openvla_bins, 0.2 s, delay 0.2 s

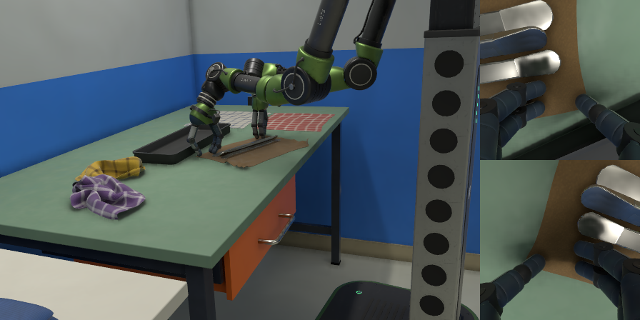R 78 -97 1683, 5 96 28, -32 28 -90, 29, tips 0 -24 145, 12 23 146, -12 23 147. L -108 -32 1493, 6 96 28, -85 19 -48, 30, tips 0 25 146, 12 -23 147, -12 -23 146. Base. Camera 1204, -5 -96 -28

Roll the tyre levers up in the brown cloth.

128 128 128 128 128 128 63 128 128 128 128 129 128 128 128 128 128 128 128 128 128 128 62 128 128 128 128 128 128 128 128 128 128 128 128
